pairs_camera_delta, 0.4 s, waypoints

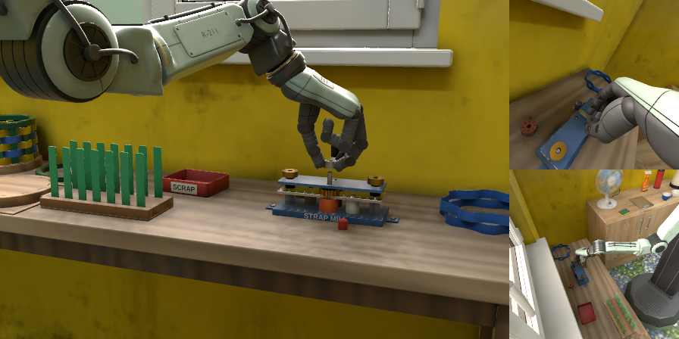R 128 -19 945, 4 91 42, 99 0 -10, 15, tips 20 38 148, 31 73 150, 8 70 150, -13 52 68. Camera 304, 0 -97 -23

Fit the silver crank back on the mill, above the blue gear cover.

position x=+0 y=+7 z=+1 rotation rx=-0.1 ry=+0.0 rz=+0.1 grip=-14 thumb thumb_x=+1 thumb_y=+9 thumb_z=-3 index index_x=-1 index_y=-6 index_z=-2 middle middle_x=+0 middle_y=-3 middle_z=-1 ring ring_x=+0 ring_y=-1 ring_z=+0
